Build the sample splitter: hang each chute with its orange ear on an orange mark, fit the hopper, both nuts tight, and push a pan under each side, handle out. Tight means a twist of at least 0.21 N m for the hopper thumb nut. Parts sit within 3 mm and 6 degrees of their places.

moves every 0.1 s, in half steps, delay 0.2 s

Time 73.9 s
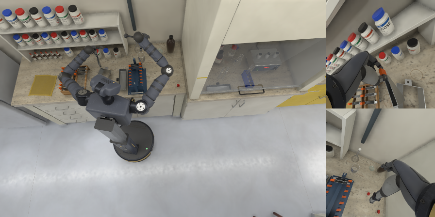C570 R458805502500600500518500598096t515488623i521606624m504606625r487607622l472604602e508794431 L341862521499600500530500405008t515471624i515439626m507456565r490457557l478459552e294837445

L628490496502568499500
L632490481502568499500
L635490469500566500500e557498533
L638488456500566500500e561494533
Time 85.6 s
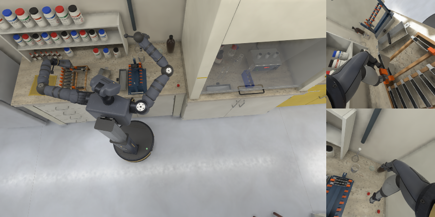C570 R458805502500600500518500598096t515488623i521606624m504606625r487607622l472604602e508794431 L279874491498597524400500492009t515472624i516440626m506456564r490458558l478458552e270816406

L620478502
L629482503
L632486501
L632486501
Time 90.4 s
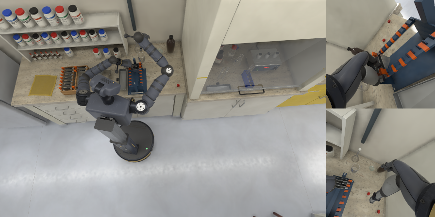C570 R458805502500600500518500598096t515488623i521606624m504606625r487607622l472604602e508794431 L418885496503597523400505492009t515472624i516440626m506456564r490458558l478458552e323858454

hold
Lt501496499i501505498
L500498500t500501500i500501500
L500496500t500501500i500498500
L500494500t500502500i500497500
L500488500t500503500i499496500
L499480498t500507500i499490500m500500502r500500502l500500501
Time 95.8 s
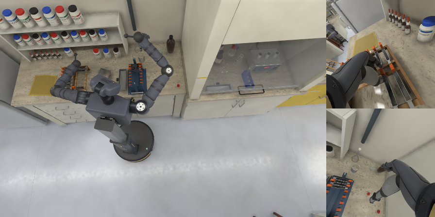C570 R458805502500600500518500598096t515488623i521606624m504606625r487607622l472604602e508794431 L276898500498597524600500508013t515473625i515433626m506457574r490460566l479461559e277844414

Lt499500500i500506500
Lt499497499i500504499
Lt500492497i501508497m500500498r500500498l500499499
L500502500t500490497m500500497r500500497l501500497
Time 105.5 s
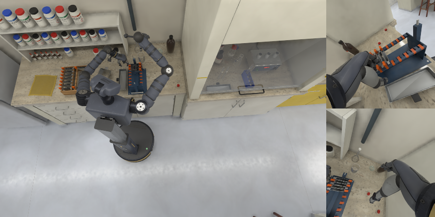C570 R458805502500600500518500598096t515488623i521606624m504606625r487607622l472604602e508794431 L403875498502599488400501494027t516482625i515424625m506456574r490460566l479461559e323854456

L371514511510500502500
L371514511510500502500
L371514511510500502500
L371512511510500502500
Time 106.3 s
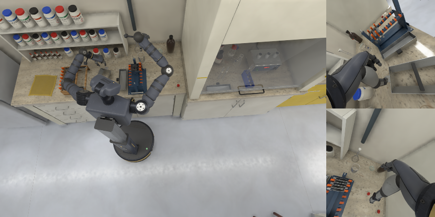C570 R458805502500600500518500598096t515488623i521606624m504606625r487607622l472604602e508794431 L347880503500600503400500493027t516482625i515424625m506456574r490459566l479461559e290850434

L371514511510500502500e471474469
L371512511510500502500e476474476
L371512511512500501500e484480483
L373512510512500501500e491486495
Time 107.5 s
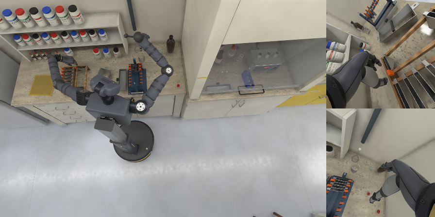C570 R458805502500600500518500598096t515488623i521606624m504606625r487607622l472604602e508794431 L275888509498597524400500493027t516482625i515424625m506456574r490459566l479461559e283841429

hold
hold
hold
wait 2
L502510499t500495500i500505500
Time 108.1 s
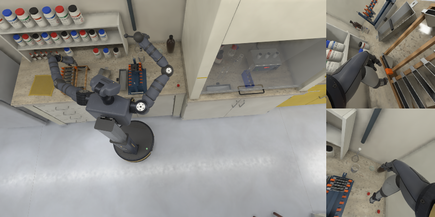C570 R458805502500600500518500598096t515488623i521606624m504606625r487607622l472604602e508794431 L275890510498597524400499493027t516482625i515424625m506456574r490459566l479461559e283841430

L502520499502498499500
L504530500t499495500
L504536500t499496500i499504500
L504534500t500496500i500504500
L504526498t500495500i500505500
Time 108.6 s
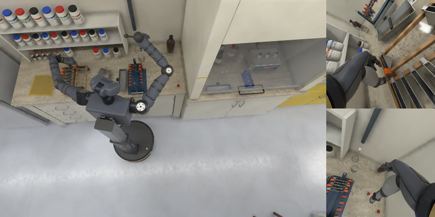C570 R458805502500600500518500598096t515488623i521606624m504606625r487607622l472604602e508794431 L275893510498597524400500492020t515477625i515428625m506456574r490459566l479461559e283843429

L502514499t500495500i500505500
Lt500495500i500505500
Lt500495500i500505500
Lt500495500i500505500
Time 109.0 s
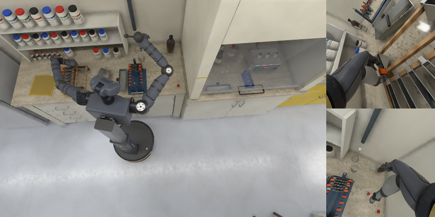C570 R458805502500600500518500598096t515488623i521606624m504606625r487607622l472604602e508794431 L276899510498597524400500492014t515473625i515432625m506456574r490459566l479461559e285845429

Lt500499499i500502499
Lt500495498i500506498m500500499r500500498l500500499
Lt501493498i501507498m500500497r500500497l500500497
Lr500500497l501500497
Lt501492498m500500497r500500497
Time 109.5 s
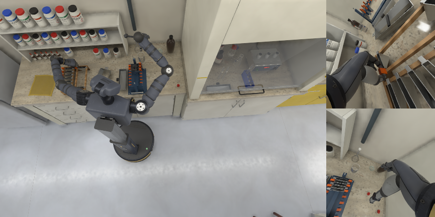C570 R458805502500600500518500598096t515488623i521606624m504606625r487607622l472604602e508794431 L276899510498597524400500492008t515469625i515436625m506456574r490459566l479461559e285845429

Lt500493498m500500497r500500497l501499498
L500498500m500500497r500500497l500500498
L500488500
L500476500m500500497r500499497l500499498
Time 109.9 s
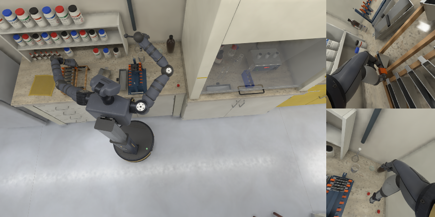C570 R458805502500600500518500598096t515488623i521606624m504606625r487607622l472604602e508794431 L276899510498597524400500492007t515468624i516437625m506456570r490460562l479461556e285845429

L500454500
L500436500m500500497
L502424499
L502420499i501507498r500499499l500499499
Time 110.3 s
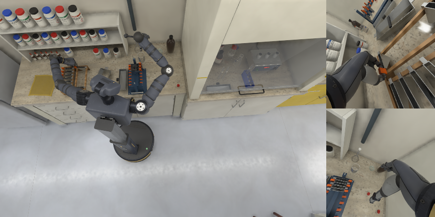C570 R458805502500600500518500598096t515488623i521606624m504606625r487607622l472604602e508794431 L276894510498597524400500492007t515468624i516436626m506456566r490459559l479460553e283843429

L505418498
L516422497e488472492
L545440493e481478478
L577460485
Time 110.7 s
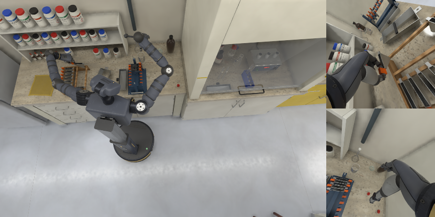C570 R458805502500600500518500598096t515488623i521606624m504606625r487607622l472604602e508794431 L276877510497597525400500492007t515468624i516436625m506456565r490458558l478459552e281838428

L603478479
L618482479
L626486478
L627486479
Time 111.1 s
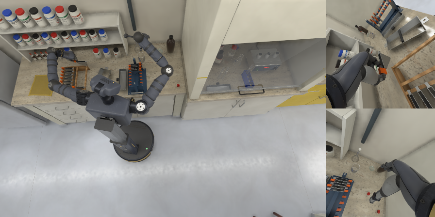C570 R458805502500600500518500598096t515488623i521606624m504606625r487607622l472604602e508794431 L291868507497597524400499492007t515468624i516436625m506456564r490458558l478459552e277835421

L627486479
L625486480
L625486480
L624486478
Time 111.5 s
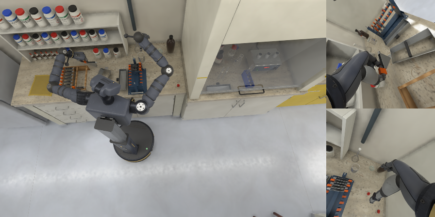C570 R458805502500600500518500598096t515488623i521606624m504606625r487607622l472604602e508794431 L317865503497597524400499492007t515468624i516436625m506456564r490458558l478459552e276835419

L624486478t502494499
L624484478e536524550
L624484478
L624484478
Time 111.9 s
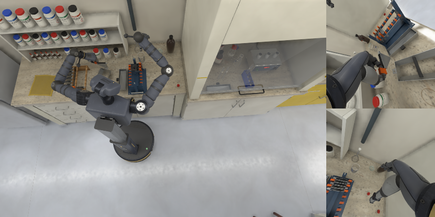C570 R458805502500600500518500598096t515488623i521606624m504606625r487607622l472604602e508794431 L341862499497597524400499492007t515468624i516436625m506456564r490458558l478459552e281840426

L624486478
L624486478
L624486478
L624484478
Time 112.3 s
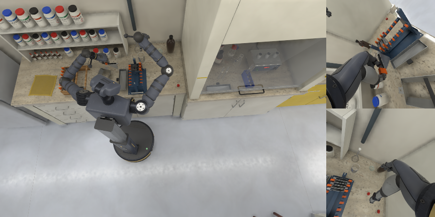C570 R458805502500600500518500598096t515488623i521606624m504606625r487607622l472604602e508794431 L370859494497597524400499492007t516468624i516437625m506456564r490458558l478459552e292846439

L622484477
L615486478
L600490483
L579490486
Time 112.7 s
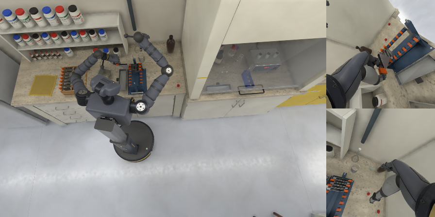C570 R458805502500600500518500598096t515488623i521606624m504606625r487607622l472604602e508794431 L397856490497597524400499492007t516468624i516437625m506456564r490458558l478459552e311848453

L552492489
L530496493
L514498496
L504498498501500497500
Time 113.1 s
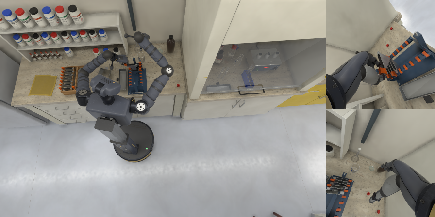C570 R458805502500600500518500598096t515488623i521606624m504606625r487607622l472604602e508794431 L415854487497597524400499492007t516468624i516437625m506456564r490458558l478459552e326847460

hold
hold
hold
L500500500
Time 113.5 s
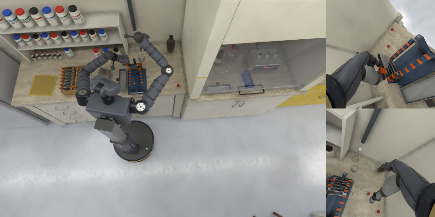C570 R458805502500600500518500598096t515488623i521606624m504606625r487607622l472604602e508794431 L417854486498597525400500492007t516468624i516437625m506456564r490458558l478459552e327848461

hold
hold
hold
L500510500
L500522500
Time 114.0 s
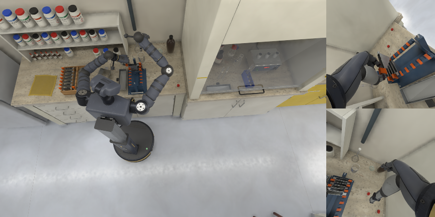C570 R458805502500600500518500598096t515488623i521606624m504606625r487607622l472604602e508794431 L416854486498597525400500492007t516468624i516437625m506456564r490458558l478459552e327848461

L500542500500502496500
L500558500
L497570499
L499574498501500497500
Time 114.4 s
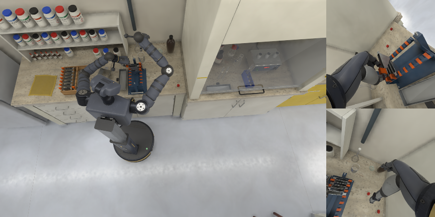C570 R458805502500600500518500598096t515488623i521606624m504606625r487607622l472604602e508794431 L417860486500597525400502492007t516468624i516437625m506456564r490458558l478459552e326851459

L500574500
L501566502
L504550505
L505536506
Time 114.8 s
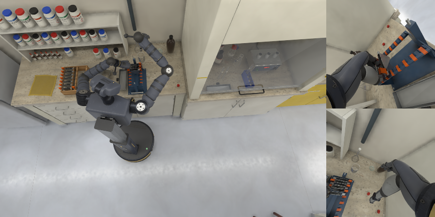C570 R458805502500600500518500598096t515488623i521606624m504606625r487607622l472604602e508794431 L417876487501597525400503492007t516468624i516437625m506456564r490458558l478459552e322859453

L506524504
L505518502
L504514500
L502510499
